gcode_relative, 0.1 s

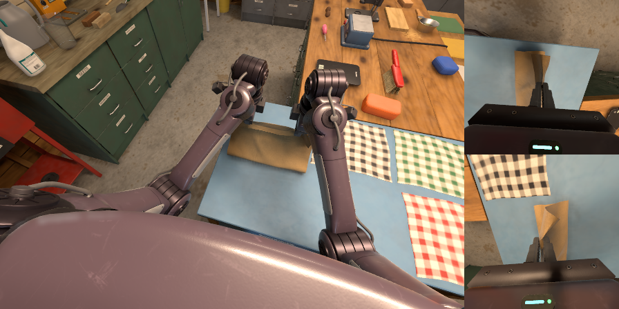R 541 -85 1039, 19 0 -98, -98 0 -19, 9. L 543 80 1039, 20 -1 -98, 98 -1 20, 2. Base. Camera 121 18 1518, 50 14 -86, 27 -96 0

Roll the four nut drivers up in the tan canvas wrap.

T1 G91 G1 X7.3 Y0.2 Z-3.4 A-0.3 B0.5 C0.0 S4.1
T2 G91 G1 X7.9 Y0.6 Z-2.8 A-0.3 B0.9 C0.0 S0.0
